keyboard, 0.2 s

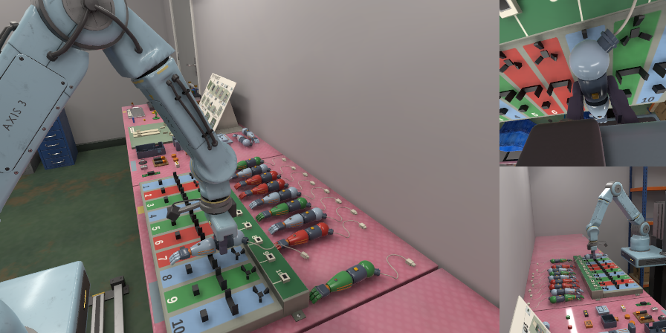R -87 442 530, -2 100 -2, 40 -1 -92, 31. Base. Camera 492, -1 44 90, 100 3 0

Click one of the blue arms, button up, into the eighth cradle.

> f4 x30
